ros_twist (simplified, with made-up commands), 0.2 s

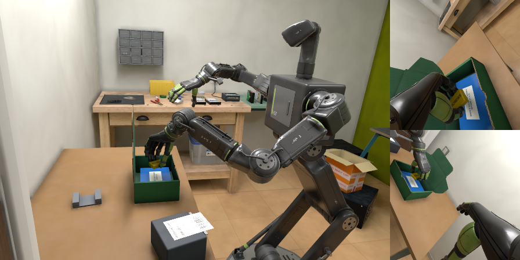R 462 -286 248, 34 -7 -94, 86 43 28, 96, tips 15 -20 118, 21 113 120, 4 114 121, -12 115 117, -28 112 96. L 606 45 102, 29 11 -95, -34 94 1, 34, tips 15 -20 124, 21 -69 126, 4 -69 125, -12 -62 121, -28 -65 109. Base. Camera 680 984 547, -21 -93 -32, -98 20 5

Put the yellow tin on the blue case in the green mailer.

right_twist: {linear: {x: 0.000, y: 0.000, z: 0.000}, angular: {x: 0.00, y: 0.00, z: 0.00}}
right_gripper: {position: 0.096}
right_thumb: {thumb_x: 0.000, thumb_y: 0.000, thumb_z: 0.000}
right_index: {index_x: 0.000, index_y: 0.000, index_z: 0.000}
right_middle: {middle_x: 0.000, middle_y: 0.000, middle_z: 0.000}
right_ring: {ring_x: 0.000, ring_y: 0.000, ring_z: 0.000}
right_little: {little_x: 0.000, little_y: 0.000, little_z: 0.000}
left_twist: {linear: {x: 0.027, y: 0.003, z: -0.114}, angular: {x: 0.00, y: 0.00, z: 0.00}}
left_gripper: {position: 0.019}
left_thumb: {thumb_x: 0.000, thumb_y: 0.000, thumb_z: 0.000}
left_index: {index_x: 0.000, index_y: 0.000, index_z: 0.000}
left_middle: {middle_x: 0.000, middle_y: 0.000, middle_z: 0.000}
left_ring: {ring_x: 0.000, ring_y: 0.000, ring_z: 0.000}
left_little: {little_x: 0.000, little_y: 0.000, little_z: 0.000}
cmd_vel: {linear: {x: 0.000, y: 0.000}, angular: {z: 0.00}}
